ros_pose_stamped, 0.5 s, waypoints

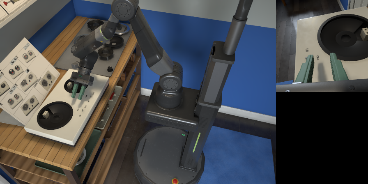R 525 210 135, 5 81 -59, 99 -10 -6, 30. Base. Camera 2 861 1016, 19 -65 -74, -96 -28 0
pose: {position: {x: 0.5248, y: 0.2103, z: 0.1351}, orientation: {x: -0.670, y: -0.588, z: -0.318, w: 0.323}}
gripper: {position: 0.0302}
base: {forward: 0.0000, left: 0.0000, turn_left: 0.000}

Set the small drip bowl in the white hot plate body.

pose: {position: {x: 0.5194, y: 0.0283, z: 0.1303}, orientation: {x: -0.827, y: -0.363, z: -0.361, w: 0.233}}
